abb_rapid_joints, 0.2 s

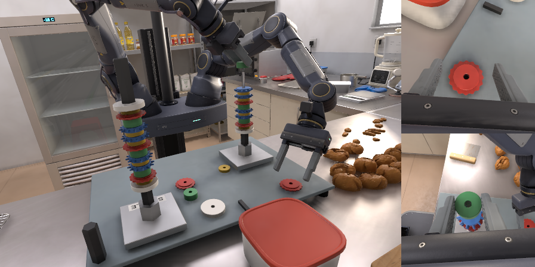R joints -11 39 25 79 10 59 107, 469 113 1144, -12 69 -71, 98 18 0, 34. L joints 16 64 11 64 21 44 83, 666 134 878, 27 -65 -71, -93 -38 0, 69. Torso joints 552. Base. Camera 1092 -259 1213, -88 32 -36, 37 92 -8
T_ROB_R: MoveAbsJ [-11.0,39.3,25.4,78.5,10.2,59.1,106.6], vmax, fine, tool0;
T_ROB_R: g_MoveTo 34.4;
T_ROB_L: MoveAbsJ [15.6,63.7,11.3,63.5,21.4,43.6,83.1], vmax, fine, tool0;
T_ROB_L: g_MoveTo 68.8;
Set_torso [551.7];
Set_base [0.0,0.0,0.0];

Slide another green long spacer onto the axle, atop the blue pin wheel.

T_ROB_R: MoveAbsJ [-10.8,39.5,25.4,79.0,10.2,58.5,106.2], vmax, fine, tool0;
T_ROB_R: g_MoveTo 26.1;
Set_base [0.1,0.0,0.0];
